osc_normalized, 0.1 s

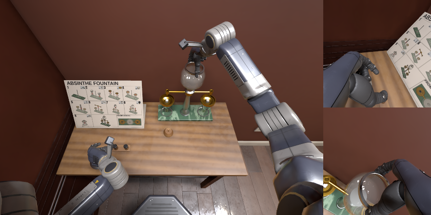R 659 -145 385, 0 2 -100, 100 8 0, 83, tips 10 -1 125, 25 97 127, 7 98 126, -10 43 56, -22 41 51. L 372 263 175, 71 0 -71, 0 -100 0, 26, tips 15 -18 124, 15 -75 126, 6 -44 74, -10 -40 66, -22 -39 60. Base. Head 0 54. Camera 106 0 834, 59 0 -81, 0 -100 0

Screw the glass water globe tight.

[0.000, 0.000, 0.000, 0.000, 0.000, 0.000, -0.42, -0.004, -0.012, -0.005, 0.007, 0.002, 0.000, 0.000, 0.000, 0.000, 0.000, 0.000, 0.000, 0.000, 0.000, 0.000, 0.000, 0.000, 0.000, 0.000, 0.000, 0.000, 0.46, 0.000, 0.000, 0.000, 0.000, 0.000, 0.000, 0.000, 0.000, 0.000, 0.000, 0.000, 0.000, 0.000, 0.000, 0.000, 0.000, 0.000, 0.000, 0.000, 0.000]
